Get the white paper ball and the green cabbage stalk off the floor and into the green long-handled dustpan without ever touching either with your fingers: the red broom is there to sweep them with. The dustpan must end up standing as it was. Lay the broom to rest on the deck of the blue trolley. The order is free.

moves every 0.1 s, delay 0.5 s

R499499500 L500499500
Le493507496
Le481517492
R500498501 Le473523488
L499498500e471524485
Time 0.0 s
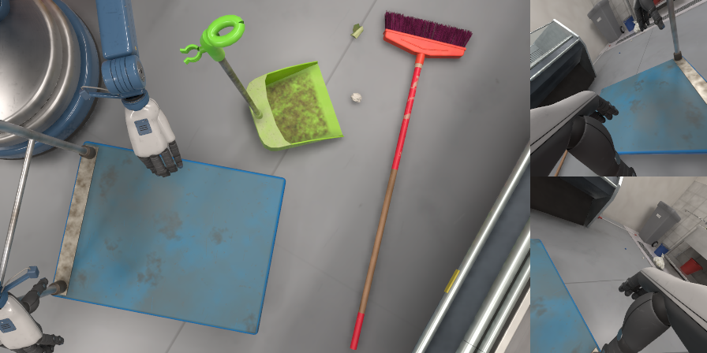C586 R354802178500600500525500403136t521485675i530648677m506649678r482650673l460647646e240704226 L420811294500600499475501597136t521515675i530352677m506351678r482350673l460353646e390759431

Le471522484
Le472522482
Le472521481
L499499500e472520479
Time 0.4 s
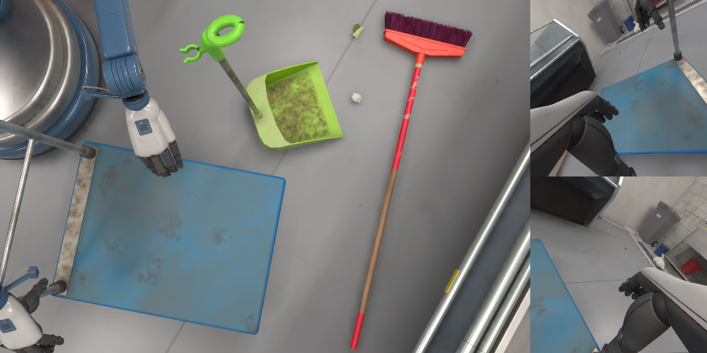C586 R354802178500600500525500403136t521485675i530648677m506649678r482650673l460647646e240704226 L420811293499600499475501597136t521515675i530352677m506351678r482350673l460353646e383764428

Le472518478
Le473517476
Le474517475
L499499500e474516474
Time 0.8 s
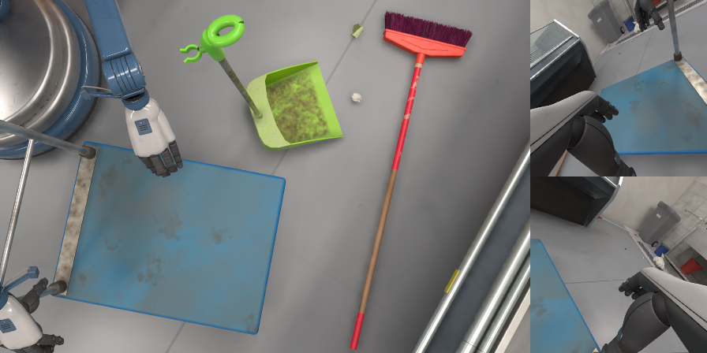C586 R355802178500600500525500403136t521485675i530648677m506649678r482650673l460647646e240704226 L420811294500600499475501597136t521515675i530352677m506351678r482350673l460353646e370774421

Le474514473
Le479510476
hold
hold
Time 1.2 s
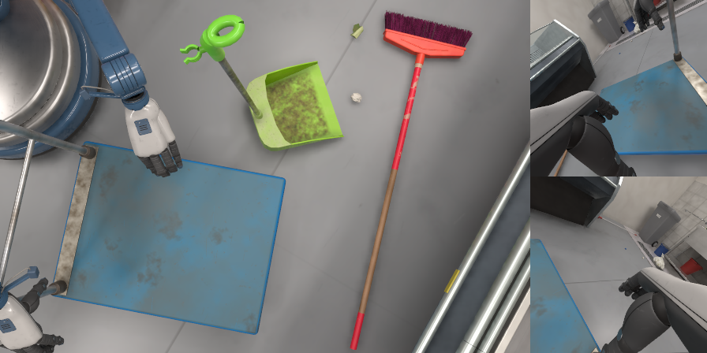C586 R355802178500600500525500403136t521485675i530648677m506649678r482650673l460647646e241704226 L420811293500600499475501597136t521515675i530352677m506351678r482350673l460353646e358781411

hold
hold
hold
L499498501e500503497
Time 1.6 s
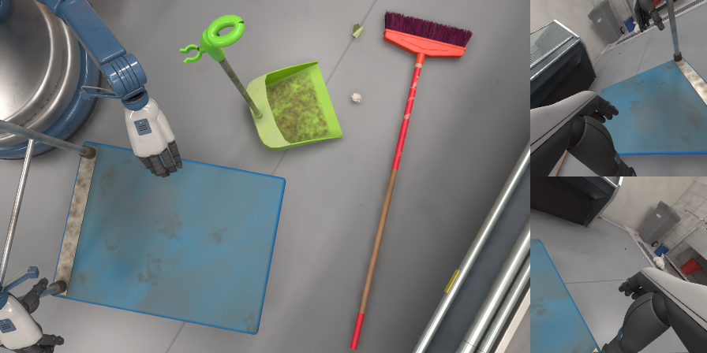C586 R355801178500600500525500403136t521485675i530648677m506649678r482650673l460647646e241704226 L420811293500600499475501597136t521515675i530352677m506351678r482350673l460353646e349785403

Re500504499 Le502508496
Re499506498 Le505512496
Re499507498 Le507512496
Re499506499 L500499500e506510497
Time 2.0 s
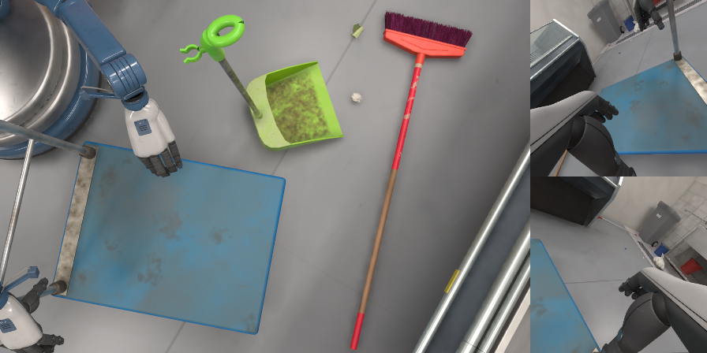C586 R355802178500600500525500403136t521485675i530648677m506649678r482650673l460647646e241704226 L420811294500600499475501597136t521515675i530352677m506351678r482350673l460353646e349785403

R499498500
hold
hold
hold
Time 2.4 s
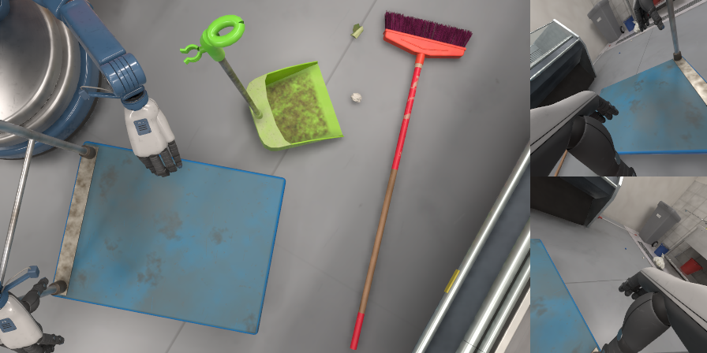C586 R355802178500600500525500403136t521485675i530648677m506649678r482650673l460647646e240705225 L420811294500600499475501597136t521515675i530352677m506351678r482350673l460353646e350789402

L504493508498500502500e511495513
L509486518496499504500e522487530
L514479528494498507500e530478546
L517475534492498509500e522478542
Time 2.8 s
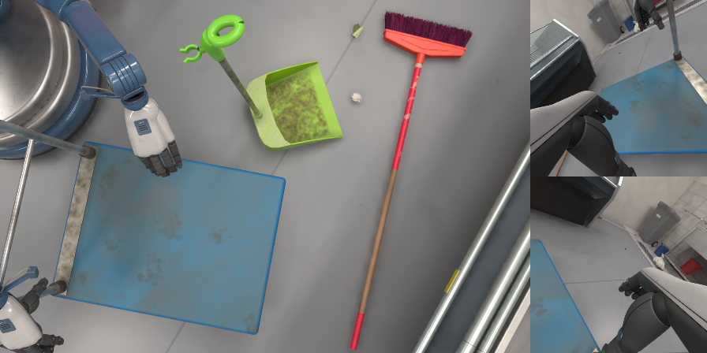C586 R354801178500600500525500403136t521485675i530648677m506649678r482650673l460647646e239706225 L420811294500600499475501597136t521515675i530352677m506351678r482350673l460353646e351790402

L520472540491498510500
L521470543491497511500
L522469544491497511500
L522469544491497511500
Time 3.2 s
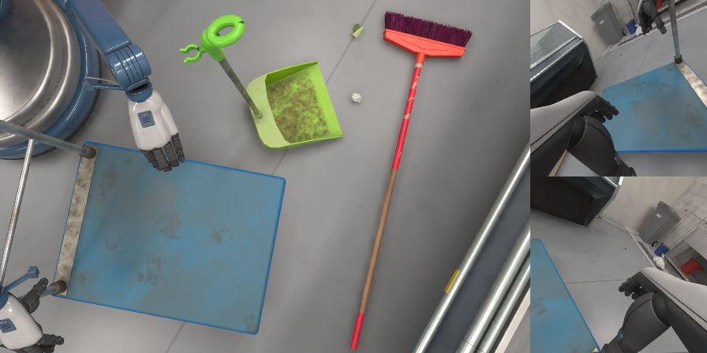C586 R355802178500600500525500403136t521485675i530648677m506649678r482650673l460647646e239706225 L423806300494600494474504596136t521515675i530351677m506351678r482350673l460353646e358785414

L522470544491498511500e507491512
L522470544492498512500e509492509
L524469542491497512500e514491508
L526468540491497512500e518491507
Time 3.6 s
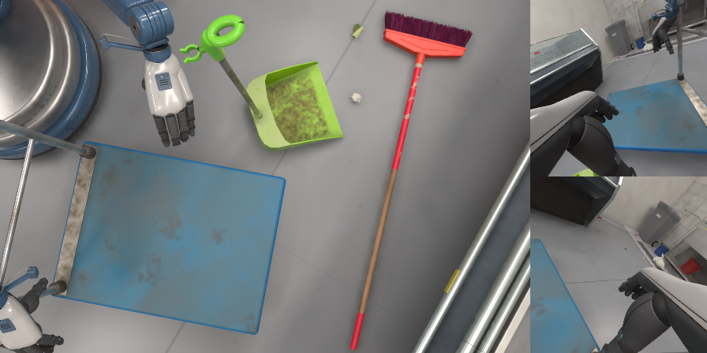C586 R354802178500600500525500403136t521485675i530648677m506649678r482650673l460647646e239706225 L431793317480596480469514594136t521515675i530351677m506351678r482350673l460353646e360778426

L528466536490498513500
L530464531490498513500
L533463526489497514500
L535463522489497514500
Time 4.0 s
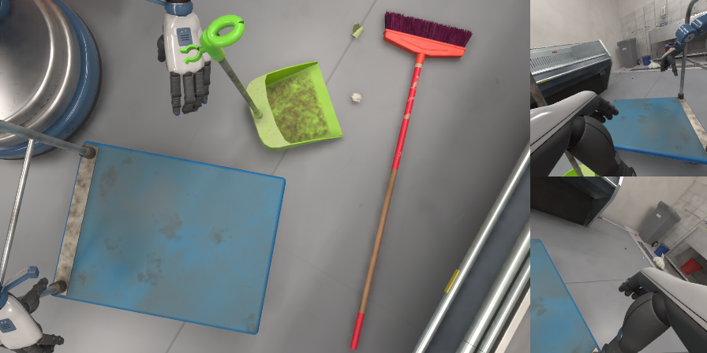C586 R355802178500600500525500403136t521485675i530648677m506649678r482650673l460647646e239706225 L440780335467588465463522590136t521515675i530351677m506351678r482350673l460353646e362775431

L537463516489497514500
L538463511489497514500
L539463506488497514500
L539463502488497514500
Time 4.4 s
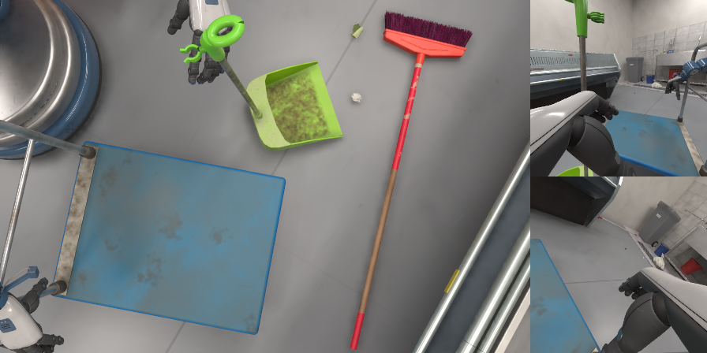C586 R354802178500600500525500403136t521485675i530648677m506649678r482650673l460647646e239706225 L452764348453573450455528585136t521515675i530351677m506351678r482350673l460353646e373771432

L539463499488497514500
L538463498488496513500
L537464496489496513500
L532466493489496513500
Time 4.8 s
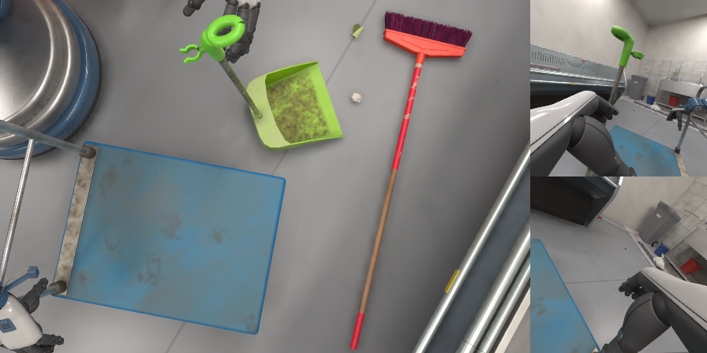C586 R354802178500600500525500403136t521485675i530648677m506649678r482650673l460647646e239706225 L468747352442552437445532577136t521515675i530351677m506351678r482350673l460353646e388767428

L513478482492497510500
L492491473495498505500
L483499474
L485501482499499501500
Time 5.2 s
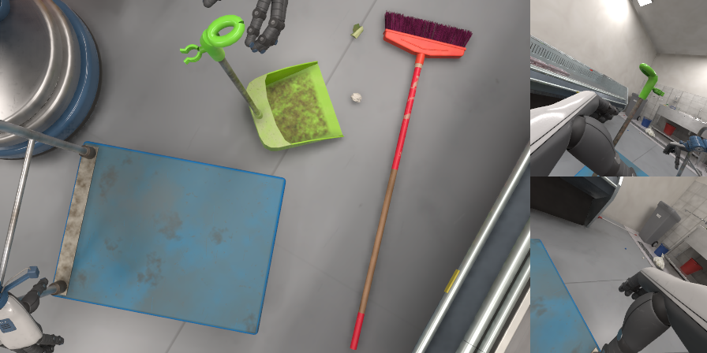C586 R354802178500600500525500403136t521485675i530648677m506649678r482650673l460647646e239706225 L484731351437528427435533569136t521515675i530351677m506351678r482350673l460353646e402762421

L492501491
L497500498
hold
hold
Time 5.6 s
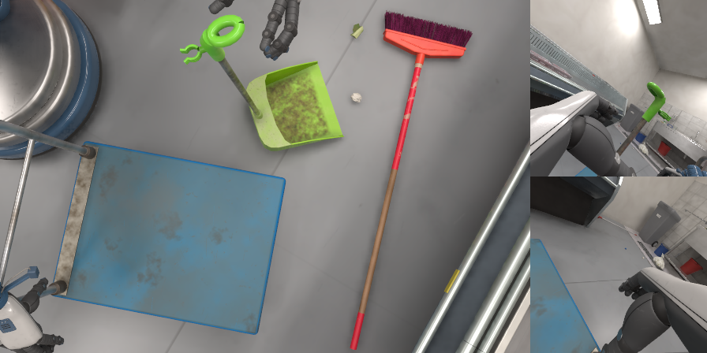C586 R354802178500600500525500403136t521485675i530648677m506649678r482650673l460647646e239706225 L485724342437516424431533565136t521515675i530351677m506351678r482350673l460353646e402766415

hold
hold
L499498501
L499497501
hold
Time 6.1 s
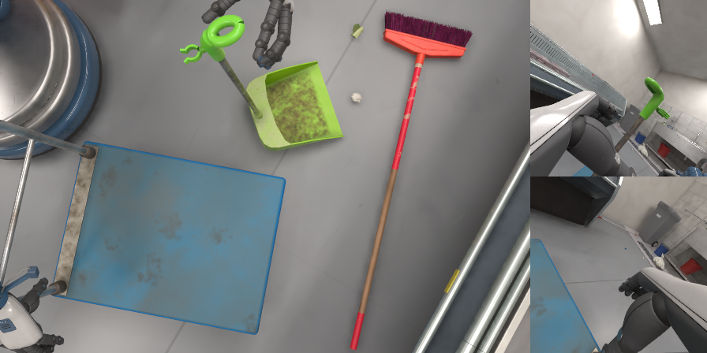C586 R354802178500600500525500403136t521485675i530648677m506649678r482650673l460647646e239706225 L483725339437515424430532564136t521515675i530351677m506351678r482350673l460353646e400767415

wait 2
L493500494
L487501487
L482502481
L480502477
L478502475e486510495
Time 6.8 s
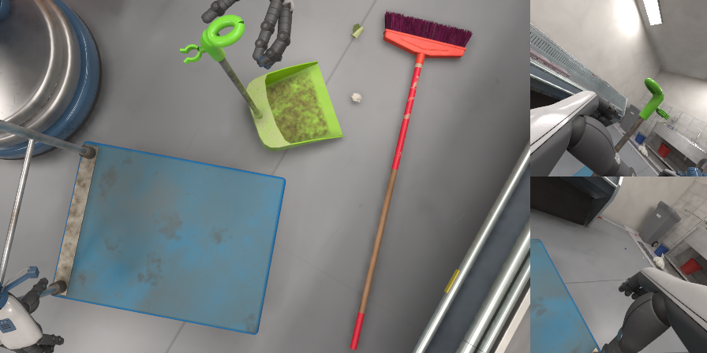C586 R354802178500600500525500403136t521485675i530648677m506649678r482650673l460647646e239706225 L483725339437515424430532564136t521515675i530351677m506351678r482350673l460353646e400767415

L477502474e486510496
L477502474
L477503474
L478502475
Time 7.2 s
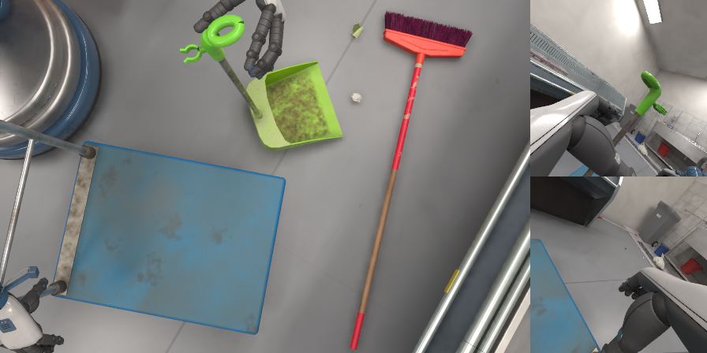C586 R354802178500600500525500403136t521485675i530648677m506649678r482650673l460647646e239706225 L476726332437515424430532564136t521515675i530351677m506351678r482350673l460353646e395771413

L480502477
L483501482
L488501488
L494500494
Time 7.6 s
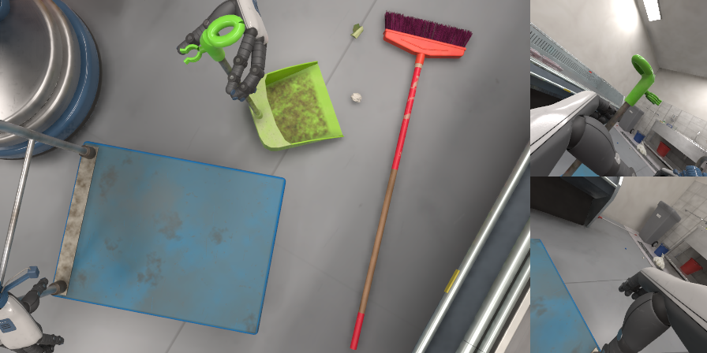C586 R354802178500600500525500403136t521485675i530648677m506649678r482650673l460647646e239706225 L467728320437515424430532564136t521515675i530351677m506351678r482350673l460353646e389776410

hold
L499498501
hold
hold
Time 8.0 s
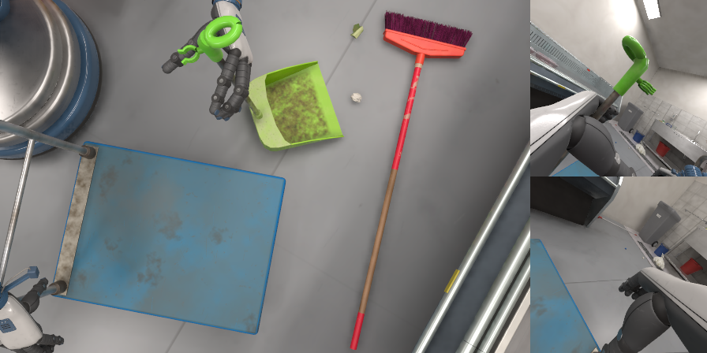C586 R354802178500600500525500403136t521485675i530648677m506649678r482650673l460647646e239706225 L460729311437515424430532564136t521515675i530351677m506351678r482350673l460353646e384779408

Lt525488503i501490496m500495500r500499500
Lt568446495i503472486m500476496r499489497l499498499
Lt582404470i506456471m500459488r497470487l494491494
Lt547379442i507458468m500448474r495463481l488482486
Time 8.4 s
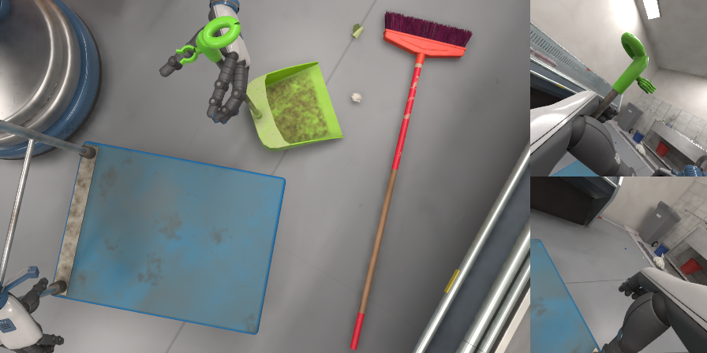C586 R354802178500600500525500403136t521485675i530648677m506649678r482650673l460647646e239706225 L459729311437515424430532564136t521515675i530351677m506351678r482350673l460353646e384779408

Lt489392438i505476478m501460473r494463474l487479482
Lt467435461m501480484r497482486l489481481
Lt482480489i500496495m500494494r498487487l495493492
Lt486486494i500508505m500504503r499494494l498497496
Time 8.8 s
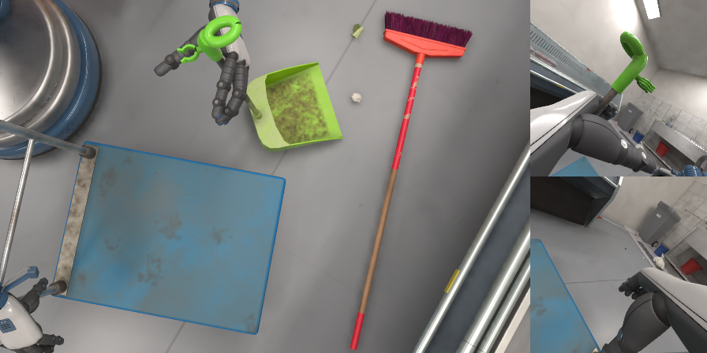C586 R354802178500600500525500403136t521485675i530648677m506649678r482650673l460647646e239706225 L459729311437515424430532564116t593462668i533324663m506324673r481335668l458350644e384779408

Lt487488496i498539517m500529518r501510507l499500499
Lt486489496i497569512m500565521r503547522l503522511
Lt487491498i498562499m501572504r505576514l508551512
Lt490492497i500536489m501558490r504565496l509562498
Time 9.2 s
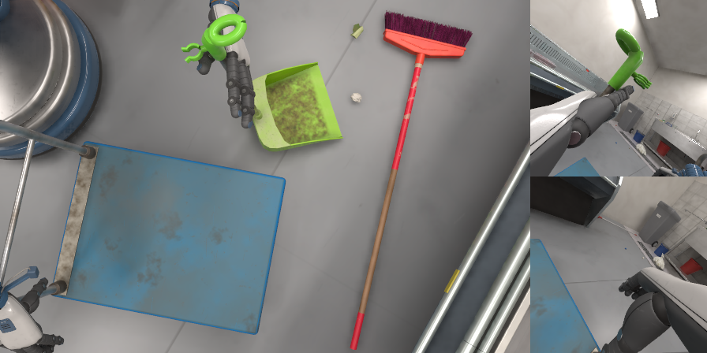C586 R354802178500600500525500403136t521485675i530648677m506649678r482650673l460647646e239706225 L460729311437517424432535564060t606375616i536301644m506285648r476300644l445330627e384779407

Lt491493497i500516493r502536491l505540491
Lt493493496i500511495r501512496
Lt492492495i500508497r500507497l501505496
Lt490492496i500506498l500503496
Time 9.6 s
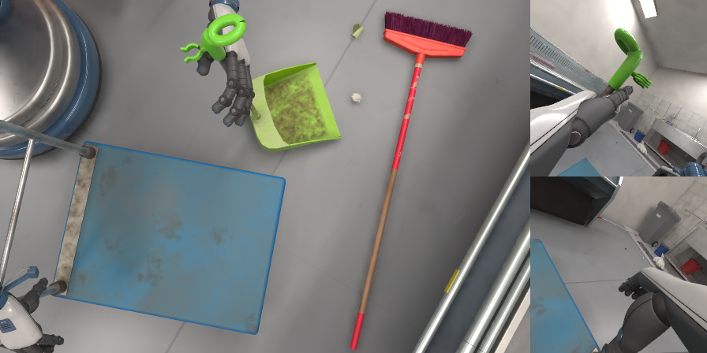C586 R354802178500600500525500403136t521485675i530648677m506649678r482650673l460647646e239706225 L459729311437517424431534564000t600372616i533368657m507352668r479349662l449360642e384779408

Lt489491496
Lt489490494i500502501l500501499
Lt489489493i500501501
Li500500501
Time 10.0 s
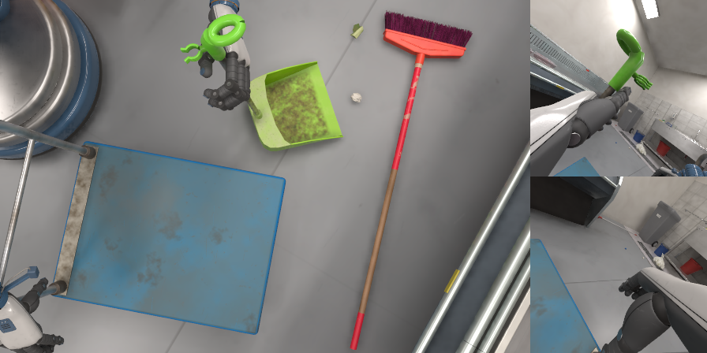C586 R354802178500600500525500403136t521485675i530648677m506649678r482650673l460647646e239706225 L459729311437516424431533564000t599372617i533387648m507380658r481386652l455401632e384779408

Lt488488493
Lt487488493i500500501
Lt485487492i500500501
Lt482485492i500500501
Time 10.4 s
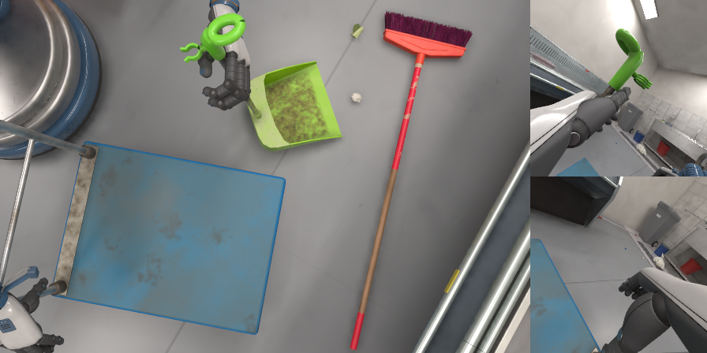C586 R354802178500600500525500403136t521485675i530648677m506649678r482650673l460647646e239706225 L459729311437516424431534564000t598371617i533388648m507380658r481389650l455403629e384779407

Lt481485492
Lt480485491
Lt478484491i500501500
Lt477483491
Lt477484491i500501500
Lt476483491
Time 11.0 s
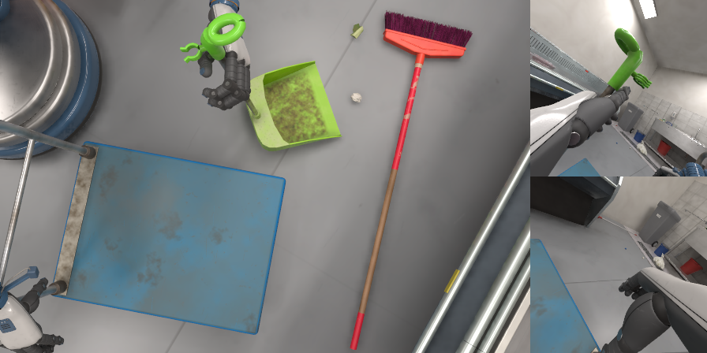C586 R354802178500600500525500403136t521485675i530648677m506649678r482650673l460647646e239706225 L459729311438518424432535564000t598370616i533386649m507380658r481389650l455403629e384779408

Lt473482491
Lt472482491
Lt472482490
Lt471482490i501502500
Lt471482490
Lt470482490
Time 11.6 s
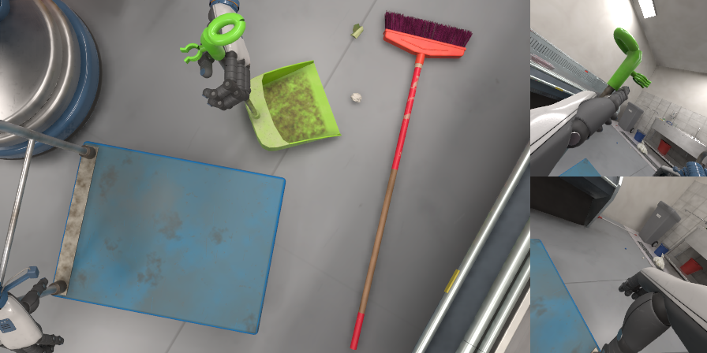C586 R354802178500600500525500403136t521485675i530648677m506649678r482650673l460647646e239706225 L459729311438518424432535564000t597369615i532385649m507380658r481389650l455403629e385779408

Lt470482489
hold
Li501503499
hold
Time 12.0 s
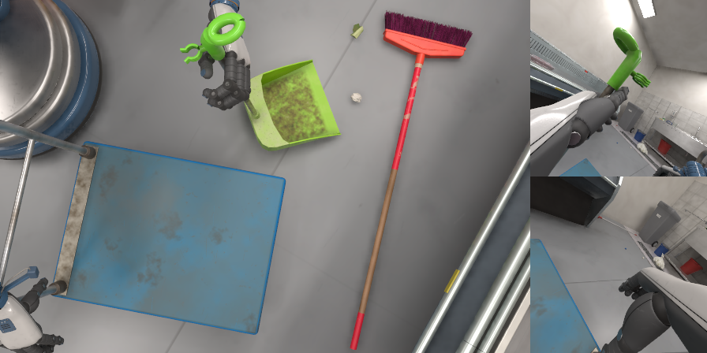C586 R354802178500600500525500403136t521485675i530648677m506649678r482650673l460647646e239706225 L459729311438519424432535564000t594367615i532385649m507380658r481389650l455403629e385779408

hold
hold
Lt477484488i500502501
hold
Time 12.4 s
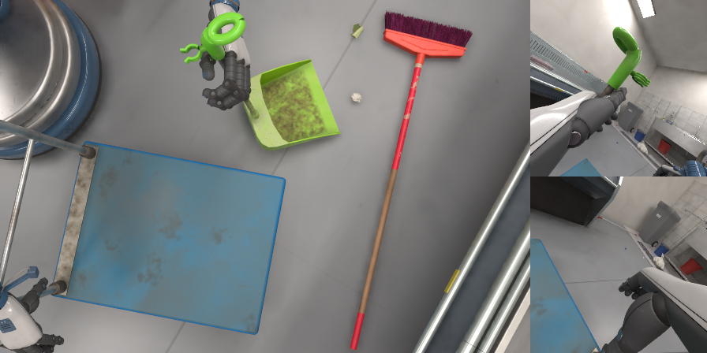C586 R354802178500600500525500403136t521485675i530648677m506649678r482650673l460647646e239706225 L459729311438519424432536565000t589365615i533385649m507380658r481389650l455403629e385779408

Lt479485488
Lt479485488
Lt480485488
Lt495494494i500501500m500511495r501510495l501508496
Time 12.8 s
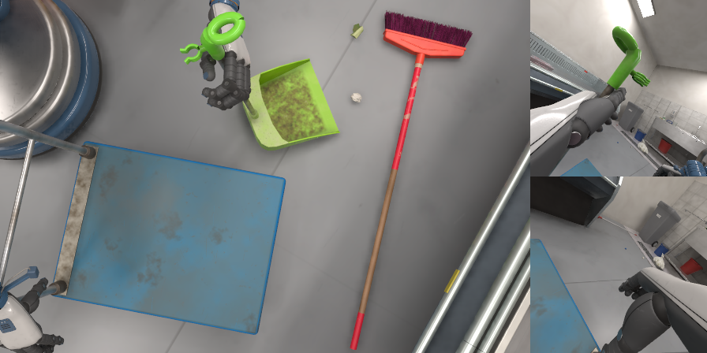C586 R354802178500600500525500403136t521485675i530648677m506649678r482650673l460647646e239706225 L459729311438520424433536565000t587364615i533386648m507380658r481389650l455403629e385779408

Lt501499497m500521489r501519489l502515491
Lt502500498m500520489r501519489l502514490
Lt502499497m500518487r501517487l502512489
Lm500515485r501514486l501510488
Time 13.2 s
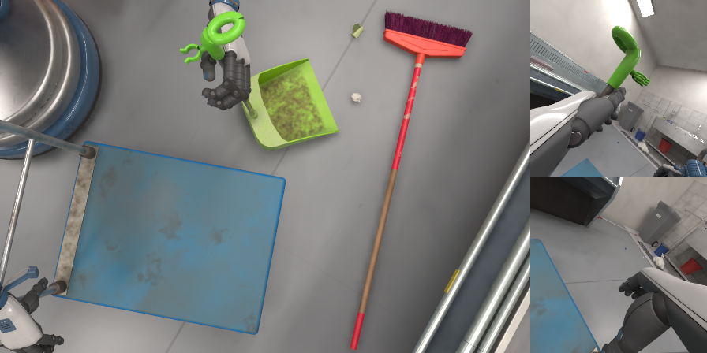C586 R354802178500600500525500403136t521485675i530648677m506649678r482650673l460647646e239706225 L459729311438520424433536565000t587363615i533385649m507380658r481389650l455403629e385779408

Lm500513485r501512485l501509488
Lm500510484r500509484l500507487
Lm500509484r500508484l500506487
Lm500509483r500508484l500506487
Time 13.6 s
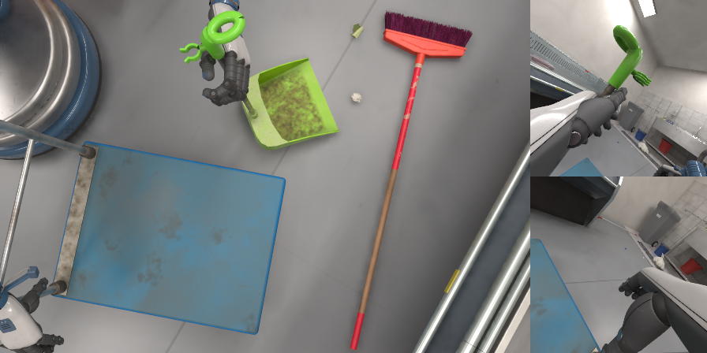C586 R354802178500600500525500403136t521485675i530648677m506649678r482650673l460647646e239706225 L459729311438518424431534564000t592367617i533386649m507405644r482412636l458420617e384779408

Lm500509483r500508483l500499502
Li499504498m500507486r500506486l500499503
Li499509494m500500501r500500501l501500500
Lm500500501r500500501l500500499
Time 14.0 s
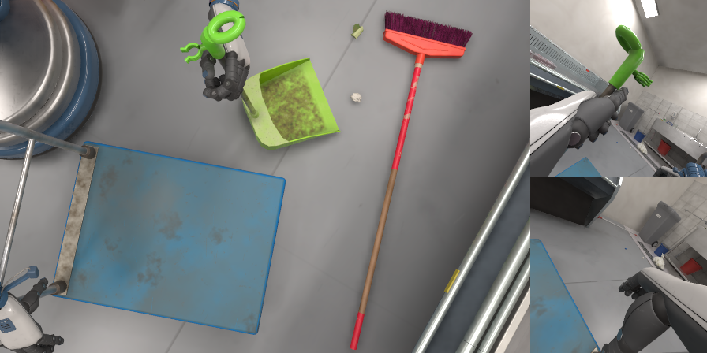C586 R354802178500600500525500403136t521485675i530648677m506649678r482650673l460647646e239706225 L459729311438517424431533564000t593368617i533386649m507419624r483425617l458430602e384779408

Li500507496l500500499
Li500507496m500500499r500500499l500500499
Li500507496m500500499r500500499
Li500507496
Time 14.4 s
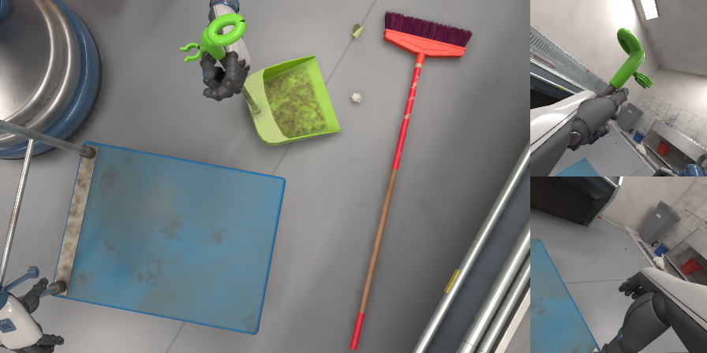C586 R354802178500600500525500403136t521485675i530648677m506649678r482650673l460647646e239706225 L460729311437516424431533564000t593368617i533388647m507430604r483434596l459432600e384779408

Li500505497m500500498r500500498
Lm500500498r500500498
Li500503498m500500498r500500498
Lm500500498r500500498
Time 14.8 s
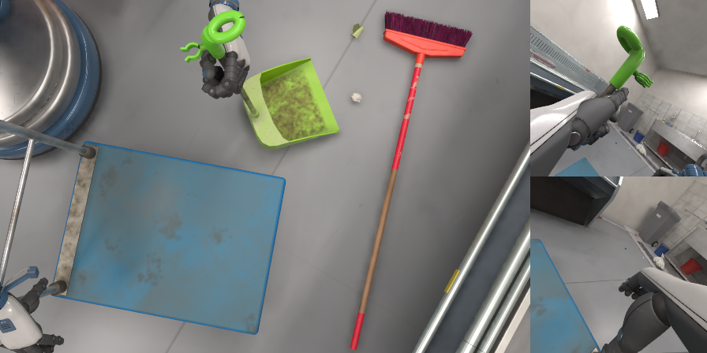C586 R354802178500600500525500403136t521485675i530648677m506649678r482650673l460647646e239706225 L459729311437516424431533564000t593368617i532398640m507429606r483434599l459433599e384779408

Li500503498m500500498r500500498
Lm500500498r500500498
Li500503498m500500498r500500498
L499496501m500500498r500500498
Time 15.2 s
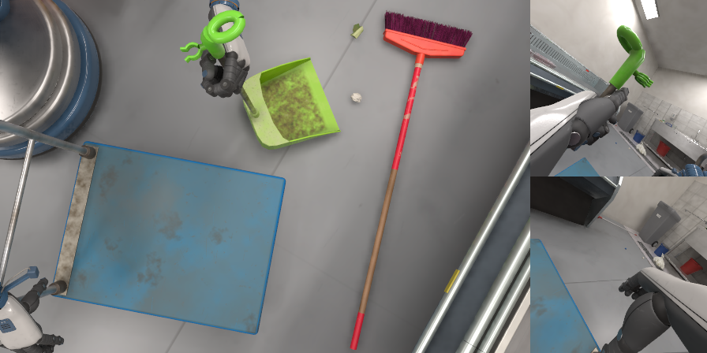C586 R354802178500600500525500403136t521485675i530648677m506649678r482650673l460647646e239706225 L459729311437516424431534564000t593368617i532403636m507429603r483433596l459433599e384779407

L497487501i500502498m500500498r500500498
L495476501500500501500i500502498m500500498
L494467501m500500498r500500498
L499464502500498497500i500502498m500500498l499500498
L513468504499496493500i500502498m500500498
L526476506498493491500m500500498
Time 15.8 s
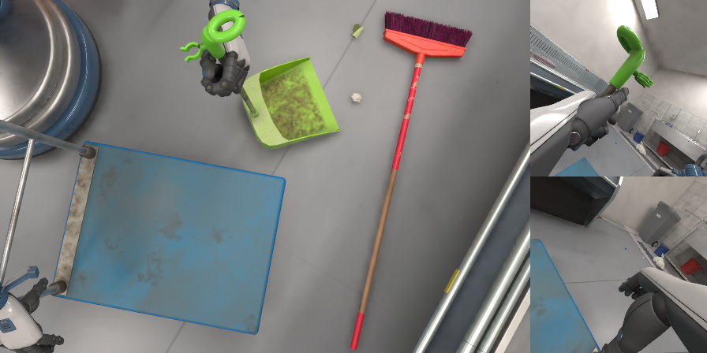C586 R355802178500600500525500403136t521485675i530648677m506649678r482650673l460647646e239706225 L459727311437515424431533564000t593368617i532406634m507429600r483434593l459433599e384779408

L537487507497492490500i500502498m500500498r500500498
L542495508497491489500m500500498l500500498
L545498509496490488500i500502498m500500498
L545499509496490488500i500502498m500500498r500500498
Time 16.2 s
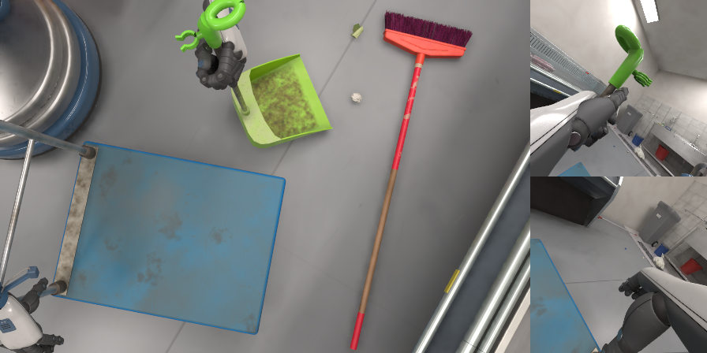C586 R354801178500600500525500403136t521485675i530648677m506649678r482650673l460647646e239706225 L460714312439515422429535561000t593368616i532407631m507429597r483434593l459434599e389777408

L545499510496490489500m500500498l499500498
L545499510496490489500i500502498m500500498
L545500510496489488500m500500498r499499498
L545501510496489488500i500502498m500500498
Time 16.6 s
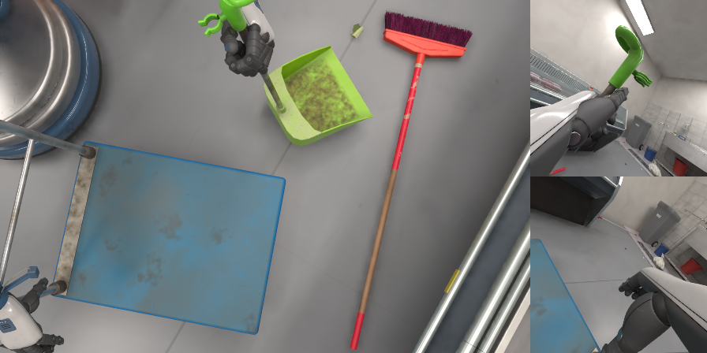C586 R355802178500600500525500403136t521485675i530648677m506649678r482650673l460647646e239706225 L479711315452516414427547550000t593368616i532408629m507429595r483435592l460434599e396775402

L543502510496490488500i500502498m500500498r500499497e519490482
L541503509496491488500m500500498e519489482
L539505507496491488500i500502498m500500498l500500498e519489480
L536508504496492488500i500502498m500500498r499499497
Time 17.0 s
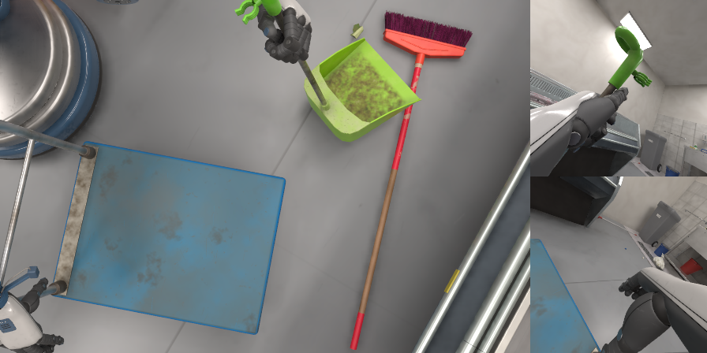C586 R354802178500600500525500403136t521485675i530648677m506649678r482650673l460647646e239706225 L500712319467514407428560535000t593367616i532409627m507429592r483436591l459435598e404773394

L532510502497492488500i500502498m500500498
L528512500497493488500i500502498m500500498
L526514498497494488500i500502498m500500498r500498497
L524516496497494489500i500502498m500500498
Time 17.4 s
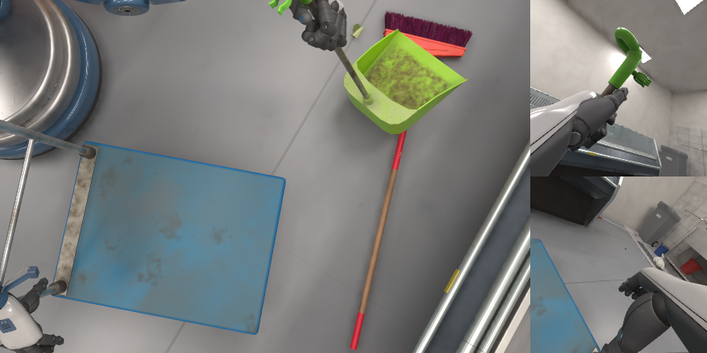C586 R354802178500600500525500403136t521485675i530648677m506649678r482650673l460647646e239706225 L520714323481510402433571520000t592367616i532410625m507430591r483438590l459435598e411769386

L523518496497494489500i500502498
L521516496498495490500i500502498m500500498r499498497
L517513497499496491500i500502498
L512508498500497492500i500502498m500499498r499498497
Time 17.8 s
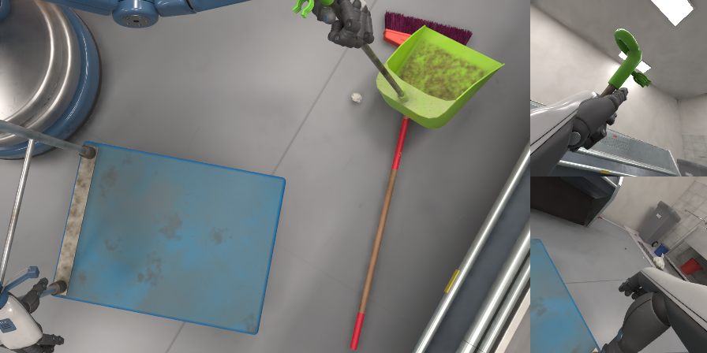C586 R354802178500600500525500403136t521485675i530648677m506649678r482650673l460647646e239706225 L534720323491504400441580509000t592367617i532412623m507431589r483439589l459435597e418764377

L505503499m500499498r499497496
Li500501498l500500499
Li500501498r499497496
L498497500502500495500m500499498
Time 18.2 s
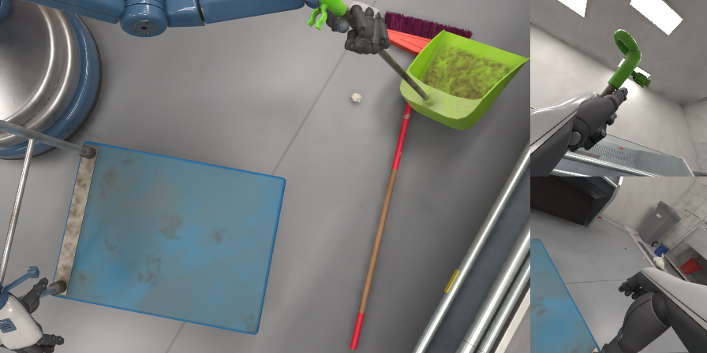C586 R355802178500600500525500403136t521485675i530648677m506649678r482650673l460647646e239706225 L544728321498498400448585499000t591367617i532413620m507432588r484440589l459435597e425757370

L498497500502500494500i500501498r499497496l500500499
L498496500502500493500m500499498
Li500501498r499497496
Li500501498m500499498l500500499
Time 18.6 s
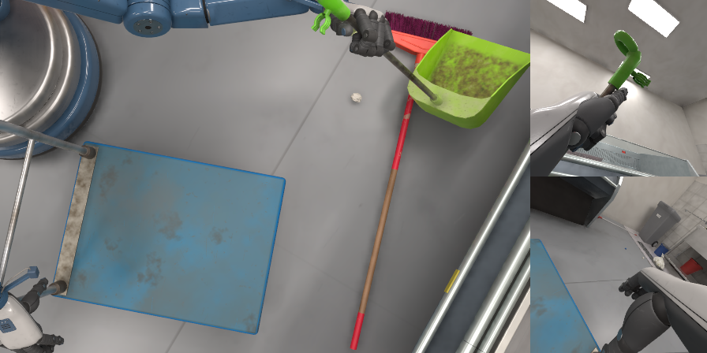C586 R354802178500600500525500403136t521485675i530648677m506649678r482650673l460647646e239706225 L546729321499498400449586498000t591367617i532414618m507432587r484441587l459435596e427756370

L498497501502500495500
Li500501498r499497496
L497504498502500494500i500501498m500499498l499500499
L494514494502500492500i500501498
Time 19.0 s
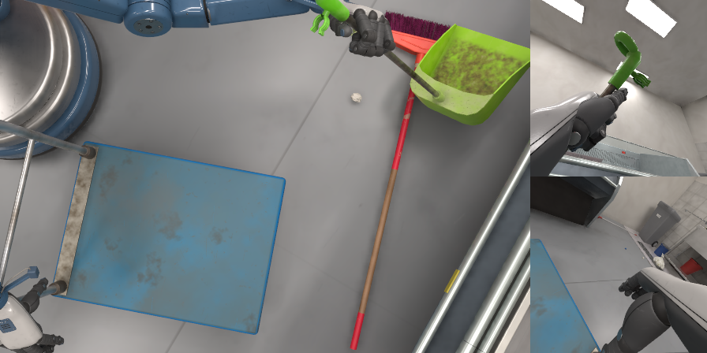C586 R354802178500600500525500403136t521485675i530648677m506649678r482650673l460647646e239706225 L546729321499498400452588498000t591367617i532414616m507433586r484442586l459435595e428755370

L492524491501500491500i500501498r499497496
L491530491500500491500i500501498m500499498l500500499
L491533494501501492500i500501498
L492531498i500501498
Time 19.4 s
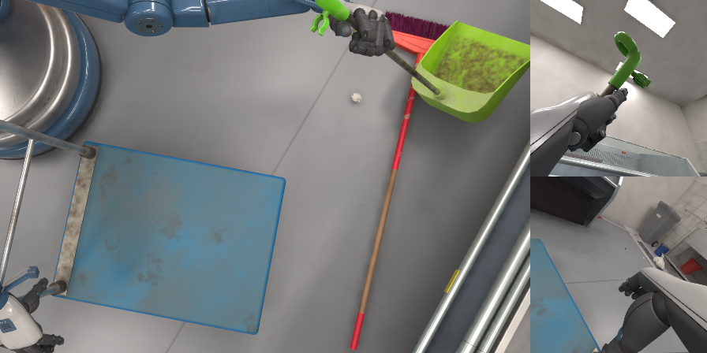C586 R354802178500600500525500403136t521485675i530648677m506649678r482650673l460647646e239706225 L546730321500499400453588499000t591367617i532414614m508433586r484442586l459435594e428754370

L493527501502500496500i500501498m500499498l500500499
L493525502i500501498r499497496
L493518501503499499500i500501498
L494508500503498503500l500500499
